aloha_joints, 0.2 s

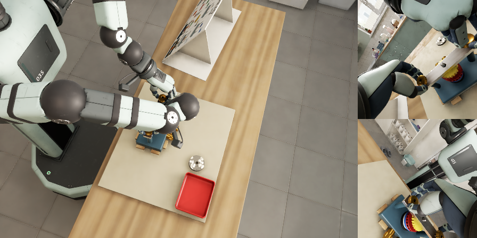R joints 119 -8 17 61 -39 -97 -128, 472 -59 132, -1 -1 -100, -99 -13 1, 19, tips 13 23 104, 21 54 106, 6 57 105, -9 34 52. L joints 144 3 42 122 43 7 22, 471 69 129, 0 -1 -100, -100 -8 0, 19, tips 13 -23 104, 20 -56 105, 5 -54 105, -9 -34 51. Torso joints 699. Base. Camera 624 -368 936, -9 42 -90, 95 31 5
[2.513, 0.057, 0.729, 2.135, 0.751, 0.115, 0.387, 0.24, 0.013, -0.023, 0.104, 0.020, -0.056, 0.105, 0.005, -0.054, 0.105, -0.009, -0.034, 0.051, 2.078, -0.135, 0.301, 1.062, -0.672, -1.698, -2.242, 0.24, 0.013, 0.023, 0.104, 0.021, 0.054, 0.106, 0.006, 0.057, 0.105, -0.009, 0.034, 0.052, 0.699, 0.000, 0.000, 0.000]

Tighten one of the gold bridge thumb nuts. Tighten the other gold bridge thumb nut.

[2.534, 0.209, 0.595, 2.163, 0.418, 0.158, -0.176, 0.06, 0.015, -0.044, 0.097, 0.018, -0.043, 0.101, 0.005, -0.044, 0.101, -0.009, -0.034, 0.049, 2.109, -0.001, 0.377, 1.180, -0.517, -1.519, -2.036, 0.05, 0.014, 0.038, 0.099, 0.019, 0.045, 0.103, 0.005, 0.048, 0.102, -0.009, 0.034, 0.051, 0.699, 0.000, 0.000, 0.000]
